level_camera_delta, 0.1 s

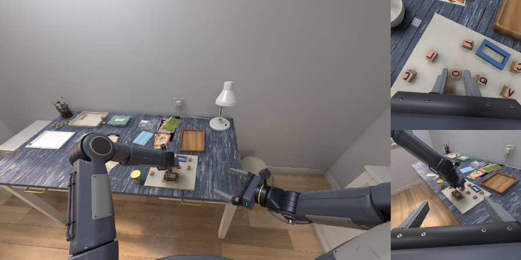R 114 525 319, -75 33 57, 62 6 78, 110. L -159 751 554, -14 86 49, 96 0 27, 31. Camera 795, 0 65 76, 100 0 0

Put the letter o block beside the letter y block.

R500500500500500500500 L500508500500500500500
